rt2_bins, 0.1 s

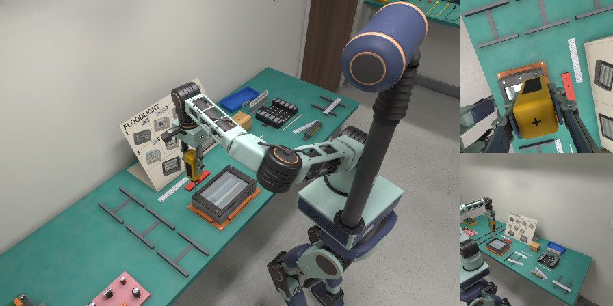R 390 364 230, 0 1 -100, 98 18 0, 41. Base. Camera -361 816 1112, 56 -46 -69, -64 -77 -1

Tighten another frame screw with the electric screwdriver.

0 128 128 128 128 128 128 197 128 128 128
